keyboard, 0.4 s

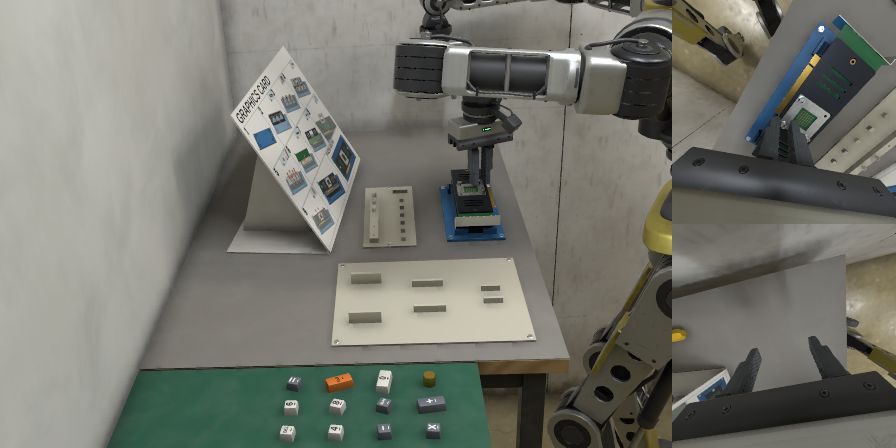R 184 601 1760, 0 100 0, 100 0 -4, 67. L 230 658 1423, 0 100 0, -95 0 -31, 13. Base. Camera 722, -3 46 89, 100 7 0

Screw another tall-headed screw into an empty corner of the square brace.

L> d1 q47
